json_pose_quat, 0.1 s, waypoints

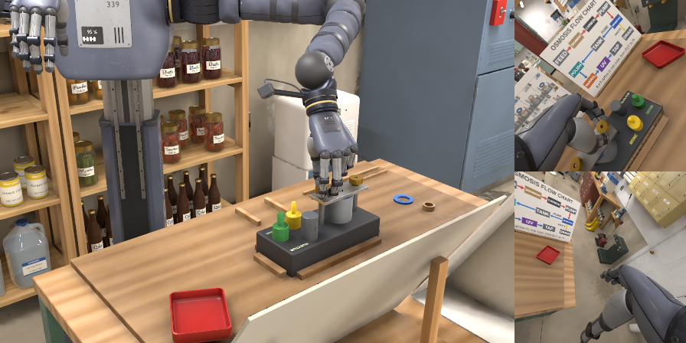R 507 -4 1224, 0 0 -100, 100 0 0, 96, tips 15 -12 123, 21 106 124, 4 106 125, -13 107 122, -28 104 102. L 517 458 980, -1 0 -100, -97 -24 1, 17, tips 14 -31 124, 24 -63 126, 6 -63 125, -10 -41 57, -22 -42 51. Base. Camera 1510 294 1445, -92 4 -40, 4 100 0
{"right": {"position": [0.507, -0.004, 1.224], "rotation": [0.000, -0.707, -0.707, 0.001], "gripper": 0.096, "thumb": [0.015, -0.012, 0.123], "index": [0.021, 0.106, 0.124], "middle": [0.004, 0.106, 0.125], "ring": [-0.013, 0.107, 0.122], "little": [-0.028, 0.104, 0.102]}, "left": {"position": [0.517, 0.458, 0.980], "rotation": [0.002, 0.786, -0.618, -0.003], "gripper": 0.017, "thumb": [0.014, -0.031, 0.124], "index": [0.024, -0.063, 0.126], "middle": [0.006, -0.063, 0.125], "ring": [-0.010, -0.041, 0.057], "little": [-0.022, -0.042, 0.051]}, "base": [0.000, 0.000, 0.000]}

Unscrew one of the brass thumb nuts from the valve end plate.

{"right": {"position": [0.507, -0.005, 1.224], "rotation": [0.000, -0.707, -0.707, 0.000]}, "left": {"position": [0.518, 0.457, 0.982], "rotation": [-0.001, 0.963, -0.268, -0.003], "gripper": 0.003, "thumb": [0.018, -0.050, 0.118], "index": [0.022, -0.052, 0.122], "middle": [0.006, -0.055, 0.122], "ring": [-0.010, -0.043, 0.056]}}
